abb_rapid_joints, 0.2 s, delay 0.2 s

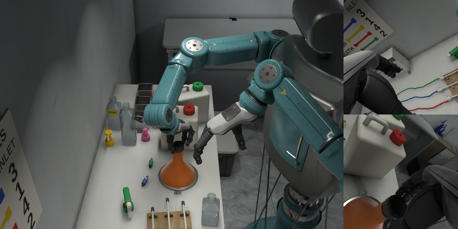R joints 100 10 -106 66 115 -111 -156, 466 -124 947, -1 1 -100, -86 -51 1, 46, tips 15 16 124, 21 77 125, 4 77 125. L joints 116 46 -75 120 79 -98 71, 461 172 1176, 0 0 -100, -100 0 0, 96, tips 15 12 123, 21 -106 124, 4 -106 125. Torso joints 298. Base. Camera 776 783 1790, -24 -77 -60, -95 31 -1
T_ROB_R: MoveAbsJ [100.1,9.7,-106.4,65.6,114.8,-110.6,-155.6], vmax, fine, tool0;
T_ROB_R: g_MoveTo 45.8;
T_ROB_R: Set_thumb [15.3,16.2,124.3];
T_ROB_R: Set_index [21.5,76.9,125.3];
T_ROB_R: Set_middle [3.6,77.1,125.3];
T_ROB_L: MoveAbsJ [115.9,46.1,-74.9,119.6,79.4,-97.6,71.1], vmax, fine, tool0;
T_ROB_L: g_MoveTo 96.0;
T_ROB_L: Set_thumb [15.2,12.0,123.1];
T_ROB_L: Set_index [21.2,-105.7,124.2];
T_ROB_L: Set_middle [4.1,-106.2,125.3];
Set_torso [298.1];
Set_base [0.0,0.0,0.0];

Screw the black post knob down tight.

T_ROB_R: MoveAbsJ [100.7,9.0,-106.9,68.5,110.6,-111.4,-161.7], vmax, fine, tool0;
T_ROB_R: g_MoveTo 45.7;
T_ROB_R: Set_thumb [15.1,16.3,124.3];
T_ROB_R: Set_index [21.5,76.4,125.3];
T_ROB_R: Set_middle [3.7,76.7,125.3];
